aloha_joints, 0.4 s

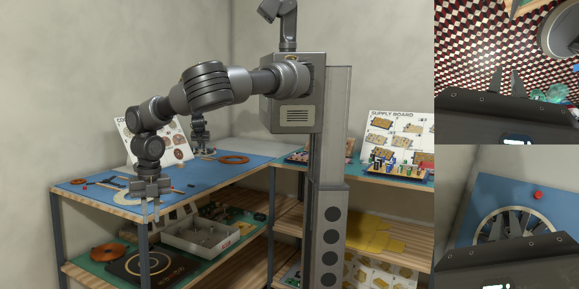R joints 81 65 -122 62 -58 -19 11, 412 -781 870, -7 -55 -83, -99 13 0, 13. L joints 90 51 -111 97 -69 -3 -115, 500 400 913, 0 0 -100, -94 -35 0, 20. Torso joints 812. Base. Camera 304 1314 1312, 1 -98 -20, -100 -1 -1
[1.562, 0.896, -1.933, 1.690, -1.204, -0.048, -2.001, 0.18, 1.408, 1.133, -2.126, 1.082, -1.012, -0.338, 0.188, 0.12, 0.812, 0.000, 0.000, 0.000]

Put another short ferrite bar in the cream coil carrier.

[1.562, 0.895, -1.933, 1.690, -1.204, -0.048, -2.001, 0.18, 1.392, 1.127, -2.125, 1.074, -0.998, -0.335, 0.189, 0.06, 0.812, 0.000, 0.000, 0.000]
